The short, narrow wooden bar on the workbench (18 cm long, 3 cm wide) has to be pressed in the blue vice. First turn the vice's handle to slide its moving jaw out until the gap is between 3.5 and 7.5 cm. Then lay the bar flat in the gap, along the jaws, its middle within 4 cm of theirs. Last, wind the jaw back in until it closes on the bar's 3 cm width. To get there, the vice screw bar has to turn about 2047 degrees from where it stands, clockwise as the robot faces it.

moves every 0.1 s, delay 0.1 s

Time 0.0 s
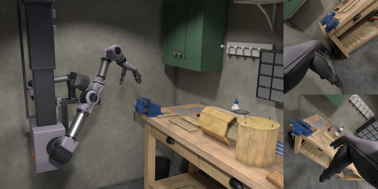C513 R484583690500600500590500544096t515488623i526605624m505606625r484606622l460602603e428599646 L409639761500600499410500456096t515512623i526395624m505394625r484394622l460398603e308603746

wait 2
Lr501511501l500502501
Lr504542494l505524507
Lr505563467l511553495
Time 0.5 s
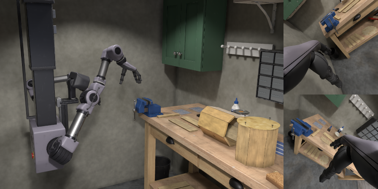C513 R484583690500600500590500544096t515488623i526605624m505606625r484606622l460602603e428599646 L409639761500600499410500456096t515512623i526395624m505394625r484396622l460398603e308603746

Lr503550447l512560467
Lr501522458l507538454
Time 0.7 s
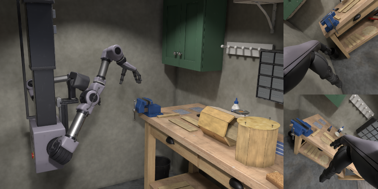C513 R484583690500600500590500544096t515488623i526605624m505606625r484606622l460602603e428599646 L409639761500600499410500456096t515512623i526395624m505394625r488438613l466426610e308603746

Lr500504480l501510466
Lr500501493l499498485
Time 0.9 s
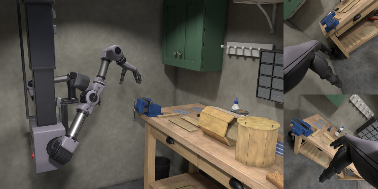C513 R484583690500600500590500544096t515488623i526605624m505606625r484606622l460602603e428599646 L409639761500600499410500456096t515512623i526395624m505394625r489460574l474464576e308603746

Lr500500495l500499494
Rt507504501i500503499m500501500 Lr500499496
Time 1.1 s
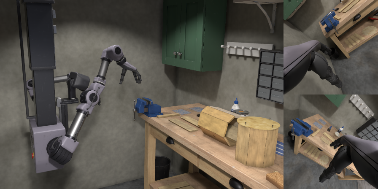C513 R484583690500600500590500544096t515488623i526605624m505606625r484606622l460602603e428599646 L409639761500600499410500456096t515512623i526395624m505394625r489461570l473462563e308603746

Rt537527501i501509496m500509499r500504499
Rt558557487i503525486m500522495r499514495l499505497 Ll500500499
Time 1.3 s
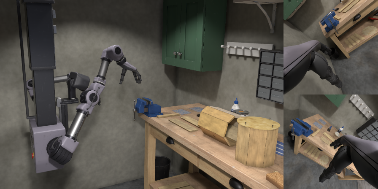C513 R484583690500600500590500544096t517489623i526606624m505606625r484606622l460602603e428599646 L409639761500600499410500456096t515512623i526395624m505394625r489460567l473462561e308603746

Rt550581467i504532477m500539482r497528485l498510493
Rt510587453i503529476m500535479r497531480l496517486
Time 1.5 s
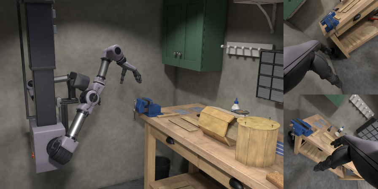C513 R484583690500600500590500544089t553512624i527615620m505617624r483612620l460603603e428599646 L409639761500600499410500456096t515512623i526395624m505394625r489460566l473462560e308603746

Rt485561464i502515485l496516484
Ri501504496l498507493
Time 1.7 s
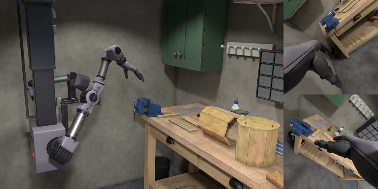C513 R484583690500600500590500544054t580571593i529636605m505645610r481634608l458612596e428599646 L409639761500600499410500456096t515512623i526395624m505394625r489460566l473462560e308603746

Rt489508497i500502498m500500501
Rt494497506i499493506m500475517r501488509l500501498
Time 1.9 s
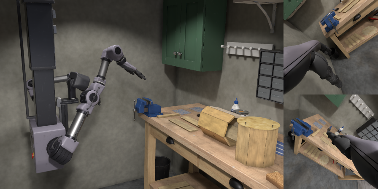C513 R484583690500600500590500544032t563599576i530640602m505651604r480642601l456619589e428599646 L409639761500600499410500456096t515512623i526395624m505394625r489460566l473462560e308603746

Rt490489513i498483514m500418517r506440521l505475514
Rt483483516i497476517m500394475r509402492l514434507
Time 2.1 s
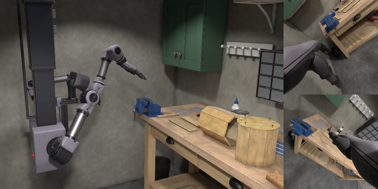C513 R484583690500600500590500544028t559600578i530639602m505646610r480640603l457618590e428599646 L409639761500600499410500456096t515512623i526395624m505394625r489460566l473462560e308603746

Rt477485511i498484510m500423445r507414450l516420472
Rt484489506i499489506m500470450r503458439l510448450
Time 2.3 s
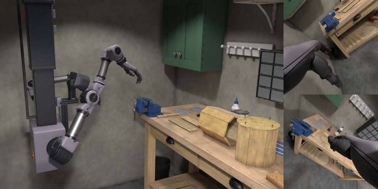C513 R484583690500600500590500544000t551591588i528624614m505569619r486580620l463588605e428599646 L409639761500600499410500456096t515512623i526395624m505394625r489460566l473462560e308603746

Rt491494502i499492503
Rt497496501m500500493
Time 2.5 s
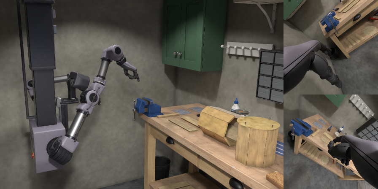C513 R484583690500600500590500544000t536582594i527616619m505540573r489536570l474536571e428599646 L409639761500600499410500456096t515512623i526395624m505394625r489460566l473462560e308603746

Rt498497501m500501494l500500496
R500499500e500499500 L500499500
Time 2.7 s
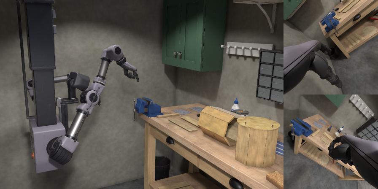C513 R484583690500600500590500544000t534580594i527611621m505540568r489538559l473536556e428599646 L409639761500600499410500456096t515512623i526395624m505394625r489460566l473462560e308603746

R500497500t499499500l500500499e500497500 L500497500
R500493500e500493500 L500493500e500493500
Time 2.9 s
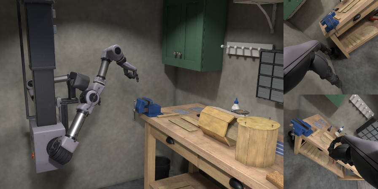C513 R484583690500600500590500544000t533578595i526610621m505541565r489538559l473536555e428599646 L409639761500600499410500456096t515512623i526395624m505394625r489460566l473462560e308603746

R500490500e500490500 L500490500e500490500
R500486500e500486500 L500486500e500486500
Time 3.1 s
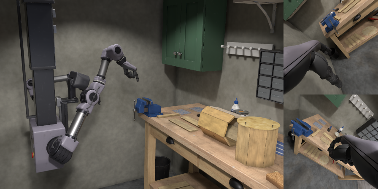C513 R484581690500600500590500544000t533578594i526610621m505541564r489538559l473536555e428598646 L409638761500600499410500456096t515512623i526395624m505394625r489460566l473462560e308602746

R500484500e501484500 L500484500e500484501
R500480500e497478498 L500481500e500481500
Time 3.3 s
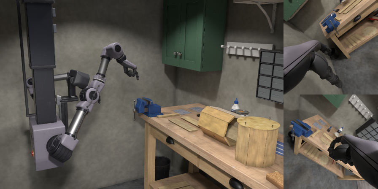C513 R484579690500600500590500544000t533578594i526610621m505541564r489538559l473536554e428595646 L409635761500600499410500456096t515512623i526395624m505394625r489460566l473462560e308599746

R501477501e493473496 L500478500e500479499
R500474500e493472496 L500475500e500476498
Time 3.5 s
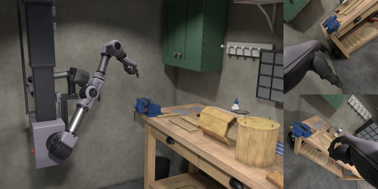C513 R484575690500600500590500544000t533578594i526610621m505541564r489538559l473536554e428591646 L409631761500600499410500456096t515512623i526395624m505394625r489460566l473462560e308595746

R501472500e496474497 L500472500e501475497
R501473500e499476499 L500474500e501476498
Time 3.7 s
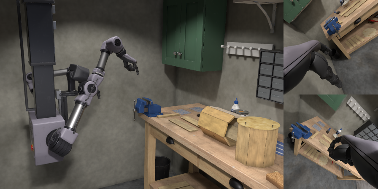C513 R484569690500600500590500544000t533578594i526610621m505541564r489538559l473536554e426584645 L409625761500600499410500456096t515512623i526395624m505394625r489460566l473462560e308590745

R501475501e500477500 L500477500e500477500
R500475501e500477500 L500477500e500477500
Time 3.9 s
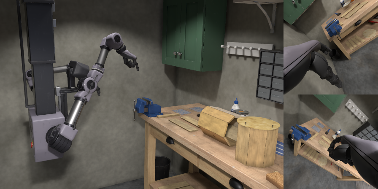C513 R484564690501600501590499544000t533578594i526610621m505541564r489538559l473536554e426579645 L409620761500600499410500456096t515512623i526395624m505394625r489460566l473462560e308584745

R500474501e499476500 L500475500e500476499
R500474501e499477500 L500476500e500477499
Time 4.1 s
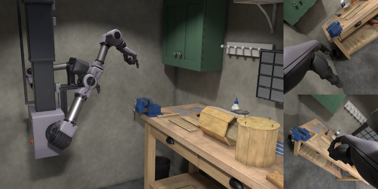C513 R484559690501600501590499544000t533578594i526610621m505541564r489538559l473536554e426574645 L409615761500600499410500456096t515512623i526395624m505394625r489460566l473462560e308580745

R501476501e500477500 L500478500e500478500
R501476501e500478500 L500478500e500478500
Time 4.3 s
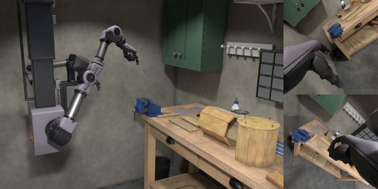C513 R484553690501600501590499544000t533578594i526610621m505541564r489538559l473536554e426569645 L409610761500600499410500456096t515512623i526395624m505394625r489460566l473462560e308574745

R501476501e500478500 L500477500e500478500
R501475501e500477500 L500476500e500477500
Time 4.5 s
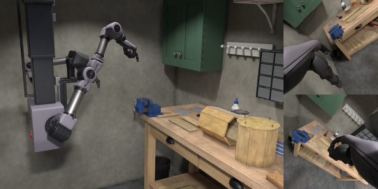C513 R484549690501600501590499544000t533578594i526610621m505541564r489538559l473536554e426564645 L409605761500600499410500456096t515512623i526395624m505394625r489460566l473462560e308570745

R501476501e500477500 L500477500e500477500
R501475501e499477499 L500476500e501476499
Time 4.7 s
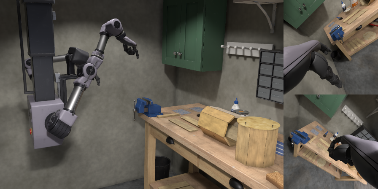C513 R484544690501600501590499544000t533578594i526610621m505541564r489538559l473536554e426559645 L409600761500600499410500456096t515512623i526395624m505394625r489460566l473462560e308565745

R500474500e499477499 L500476500e501477499
R500475500e500477500 L500477500e500477500
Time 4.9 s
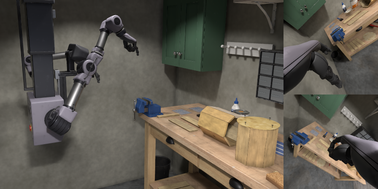C513 R484539690501600501590499544000t533578594i526610621m505541564r489538559l473536554e426554645 L409595761500600499410500456096t515512623i526395624m505394625r489460566l473462560e308560745

R501475501e500477500 L500477500e500477500
R501476501e500477500 L500477500e500477500
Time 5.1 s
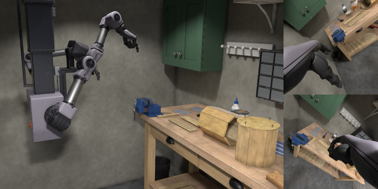C513 R484533690501600501590499544000t533578594i526610621m505541564r489538559l473536554e426549645 L409590761500600499410500456096t515512623i526395624m505394625r489460566l473462560e308554745

R501474501e499476499 L500475500e501476499
R501475501e500477500 L500476500e500477499
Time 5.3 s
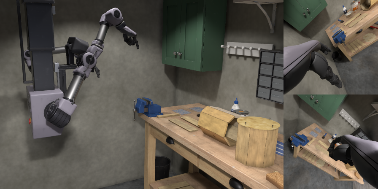C513 R484528690501600501590499544000t533578594i526610621m505541564r489538559l473536554e426544645 L409585761500600499410500456096t515512623i526395624m505394625r489460566l473462560e308549745

R501475501e500477500 L500476500e500477499
R501475501e500478500 L500477500e500477500
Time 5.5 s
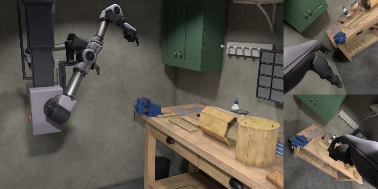C513 R484523690501600501590499544000t533578594i526610621m505541564r489538559l473536554e426539645 L409579761500600499410500456096t515512623i526395624m505394625r489460566l473462560e308544745

R501475501e500477500 L500477500e500477500
R501475501e500477500 L500477500e500477500
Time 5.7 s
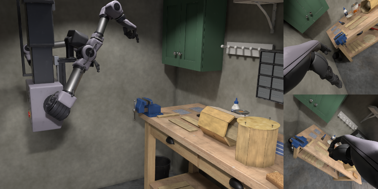C513 R484518690501600501590498544000t533578594i526610621m505541564r489538559l473536554e426534645 L409575761500600499410500456096t515512623i526395624m505394625r489460566l473462560e308539745

R501476501e500477500 L500478500e500478500
R500475500e499477500 L500477500e500477500
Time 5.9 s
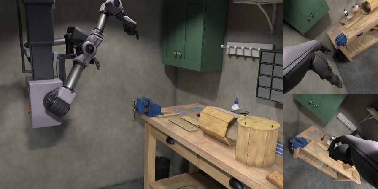C513 R484514690501600501590498544000t533578594i526610621m505541564r489538559l473536554e426529645 L409570761500600499410500456096t515512623i526395624m505394625r489460566l473462560e308534745

R500475500e499477500 L500476500e500476499
R500475501e499477500 L500475500e501476499
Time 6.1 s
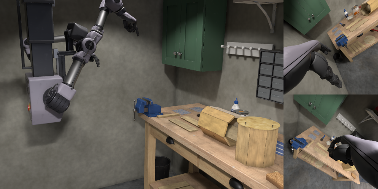C513 R484509690501600501590499544000t533578594i526610621m505541564r489538559l473536554e426524645 L409565761500600499410500456096t515512623i526395624m505394625r489460566l473462560e308530745

R501476501e500477500 L500477500e500477500
R501475501e500477500 L500477500e500477500
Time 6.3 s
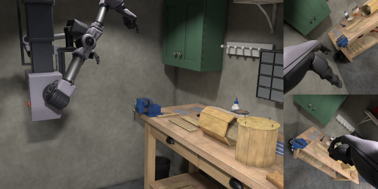C513 R484504690501600501590499544000t533578594i526610621m505541564r489538559l473536554e426519645 L409560761500600499410500456096t515512623i526395624m505394625r489460566l473462560e308524745

R501475501e500477499 L500476500e500477500
R501475501e500477500 L500476500e500477499
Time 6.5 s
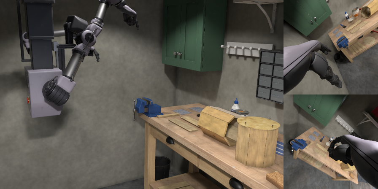C513 R484499690501600501590499544000t533578594i526610621m505541564r489538559l473536554e426514645 L409555761500600499410500456096t515512623i526395624m505394625r489460566l473462560e308520745

R501475501e500477500 L500477500e500477500
R500477500e500478500 L500479500e500478501
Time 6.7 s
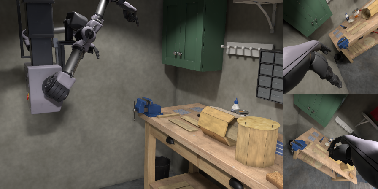C513 R484494690501600501590499544000t533578594i526610621m505541564r489538559l473536554e426509645 L409550761500600499410500456096t515512623i526395624m505394625r489460566l473462560e308514745

R500480500e503481502 L500481500e500479502
R500484501e509488506 L500484500e500482503
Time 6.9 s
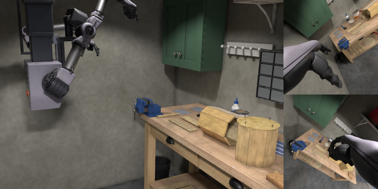C513 R484489690501600501590499544000t533578594i526610621m505541564r489538559l473536554e426504645 L409545761500600499410500456096t515512623i526395624m505394625r489460566l473462560e308510745

R501488501e507492504 L500488500e500487502
R500492500e502493501 L500492500e500491500
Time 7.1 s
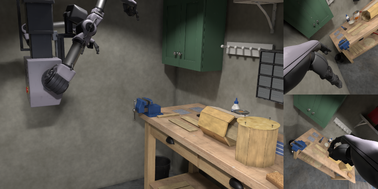C513 R484485690500600500590500544000t533578594i526610621m505541564r489538559l473536554e428501646 L409542761500600499410500456096t515512623i526395624m505394625r489460566l473462560e308506746

R500495499e500495499 L500495500e500495499
hold
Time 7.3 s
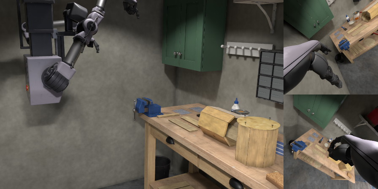C513 R484483690500600500590500544000t533578594i526610621m505541564r489538559l473536554e428500646 L409540761500600499410500456096t515512623i526395624m505394625r489460566l473462560e308504746

hold
hold
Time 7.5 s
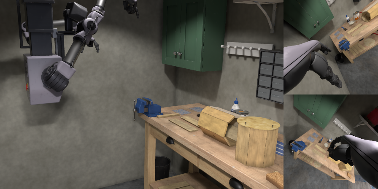C513 R484483690500600500590500544000t533578594i526610621m505541564r489538559l473536554e428499646 L409540761500600499410500456096t515512623i526395624m505394625r489460566l473462560e308503746

R500499500e499498500 L500498500
R500493500e499493500 L500493500e500493500
R499484500e500485500 L500485500e500485500
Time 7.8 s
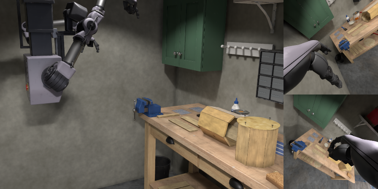C513 R484483690500600500590500544000t533578594i526610621m505541564r489538559l473536554e428499646 L409539761500600499410500456096t515512623i526395624m505394625r489460566l473462560e308503746

R500477500e494474497 L500477500e500478499
R500475501e493471496 L500475500e500476499
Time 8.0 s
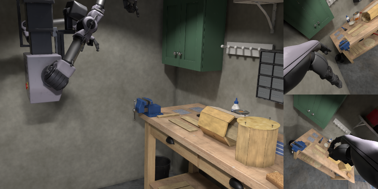C513 R484480690500600500590500544000t533578594i526610621m505541564r489538559l473536554e428496646 L409536761500600499410500456096t515512623i526395624m505394625r489460566l473462560e308500746

R500476500e498475499 L500477500e500477500
R501483501e507488504 L500484500e500483502
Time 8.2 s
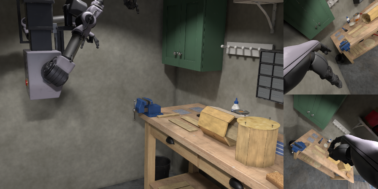C513 R484474690500600500590500544000t533578594i526610621m505541564r489538559l473536554e426490645 L409531761500600499410500456096t515512623i526395624m505394625r489460566l473462560e308495745

R501491500e506495504 L500491500
hold
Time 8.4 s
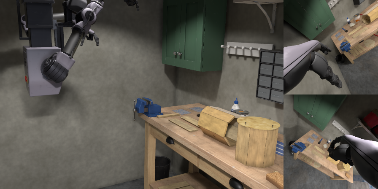C513 R484470690500600500590500544000t533578594i526610621m505541564r489538559l473536554e428487646 L409527761500600499410500456096t515512623i526395624m505394625r489460566l473462560e308491746

hold
hold
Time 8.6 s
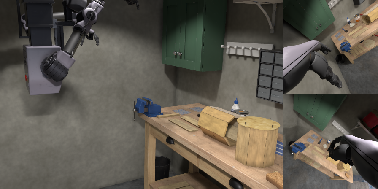C513 R485470690500600500590500544000t533578594i526610621m505541564r489538559l473536554e428486646 L409527761500600499410500456096t515512623i526395624m505394625r489460566l473462560e308490746

hold
hold
B504502493
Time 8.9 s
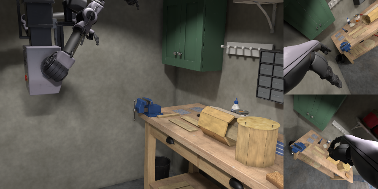C513 R484470690500600500590500544000t533578594i526610621m505541564r489538559l473536554e428486646 L409526761500600499410500456096t515512623i526395624m505394625r489460566l473462560e308490746

B511506480
B521510463
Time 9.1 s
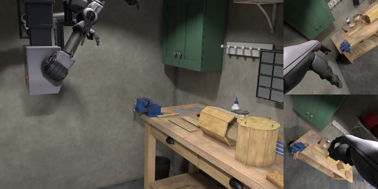C513 R486470689500600500590500543000t533578594i526610621m505541564r489538559l473536554e428486646 L411527761500600499410500457096t515512623i526395624m505394625r489460566l473462560e308490747

B529513450
B535515439
